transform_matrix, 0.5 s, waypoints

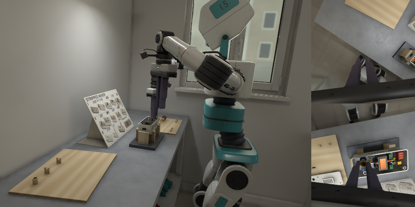R 429 -106 154, 0 0 -100, 35 94 0, 20. L 318 320 308, 1 0 -100, 65 -76 0, 15. Base. Camera 167 1175 486, 19 -96 -20, -98 -21 6
right matrix: -0.937 0.348 -0.003 0.429 0.348 0.937 0.005 -0.106 0.004 0.004 -1.000 0.154; gripper: 0.020
left matrix: 0.759 0.651 0.006 0.318 0.651 -0.759 0.002 0.320 0.006 0.003 -1.000 0.308; gripper: 0.015
base: 0.000 0.000 0.000

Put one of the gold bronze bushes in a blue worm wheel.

right matrix: -0.937 0.349 -0.001 0.429 0.349 0.937 0.006 -0.106 0.003 0.006 -1.000 0.133; gripper: 0.001
left matrix: 0.759 0.651 0.007 0.318 0.651 -0.759 0.002 0.320 0.006 0.003 -1.000 0.308
